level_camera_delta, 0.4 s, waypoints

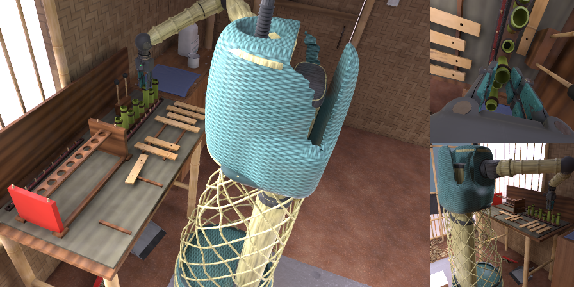R -280 911 1546, 0 100 1, -94 0 33, 29. Base. Camera 1084, 6 64 77, 99 -10 0

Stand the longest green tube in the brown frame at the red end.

R495388479500500500494 B500500500
